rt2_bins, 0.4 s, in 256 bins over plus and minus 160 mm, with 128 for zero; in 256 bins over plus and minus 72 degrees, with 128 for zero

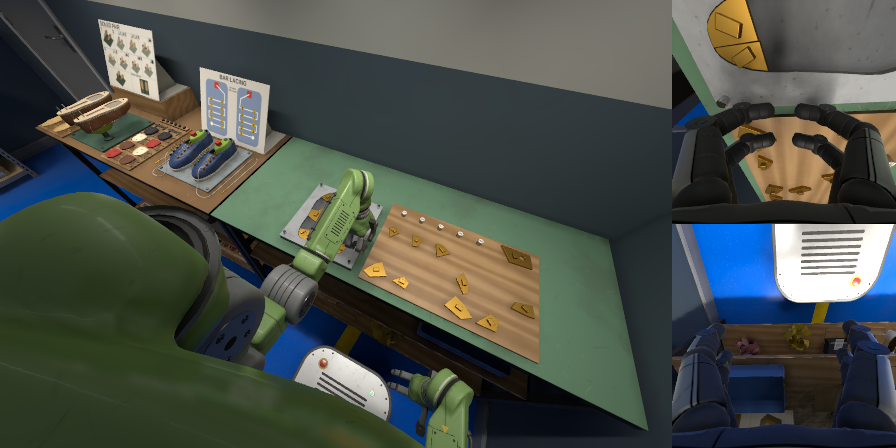R 190 -188 686, 0 0 -100, 0 100 0, 126, tips 18 -74 147, 18 74 147, -18 74 147, -18 -74 147. L 488 131 872, -2 -18 -98, 100 -9 0, 19, tips 18 18 131, 18 -17 131, -18 -17 130, -18 17 130. Base. Head 27 54. Camera 96 33 1536, 52 26 -81, 46 -89 0

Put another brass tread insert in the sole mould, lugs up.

0 127 128 128 128 128 128 0 128 128 128 128 128 128 128 128 128 128 128 128 99 68 129 121 128 177 216 128 128 128 128 128 128 128 128 128 128 128 128 128 128 128 128 128
